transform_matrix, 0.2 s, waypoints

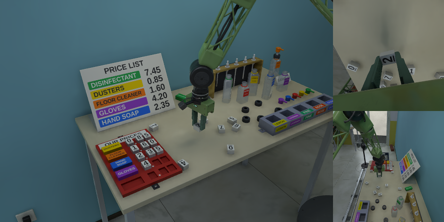R 791 37 880, 0 0 -100, 76 -65 0, 32. Base. Camera 787 985 1540, 12 -84 -52, -99 -13 -2
matrix: 0.652 0.758 0.000 0.791 0.758 -0.652 -0.002 0.037 -0.002 0.002 -1.000 0.880; gripper: 0.032
base: 0.000 0.000 0.000

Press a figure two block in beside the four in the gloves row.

matrix: -0.020 1.000 0.001 0.826 1.000 0.020 0.000 0.079 0.000 0.001 -1.000 0.881; gripper: 0.001
